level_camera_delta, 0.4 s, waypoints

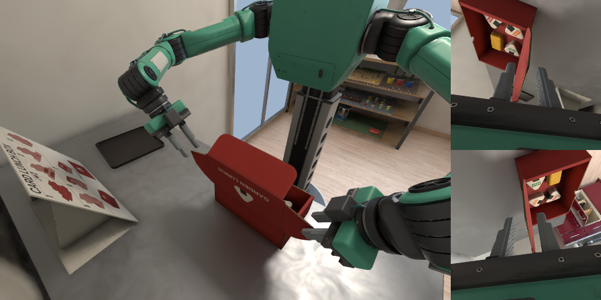R -97 360 468, 55 80 -23, 63 -23 74, 30. L 168 358 229, -29 81 51, -63 23 -74, 30. Base. Camera 570, 0 62 79, 100 0 0

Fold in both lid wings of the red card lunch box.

R509515497500499500470 L492515508500499499471 B500500500
